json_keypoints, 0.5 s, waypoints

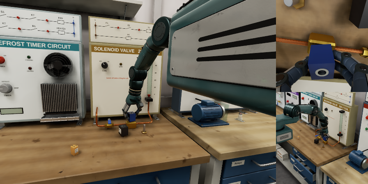R 645 104 63, 22 6 -97, -21 98 2, 26, tips 0 -21 121, 10 20 123, -10 20 123. Camera -13 267 313, 94 -28 -18, -28 -96 3
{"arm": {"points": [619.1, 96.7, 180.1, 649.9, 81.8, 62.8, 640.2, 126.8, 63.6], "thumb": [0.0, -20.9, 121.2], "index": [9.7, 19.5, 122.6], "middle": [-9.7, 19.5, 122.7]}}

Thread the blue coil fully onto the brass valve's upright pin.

{"arm": {"points": [619.9, 96.9, 182.6, 648.0, 88.7, 65.2, 641.4, 119.4, 65.7], "thumb": [0.0, 3.3, 110.8], "index": [9.7, 0.7, 116.1], "middle": [-9.7, 0.7, 116.2]}}
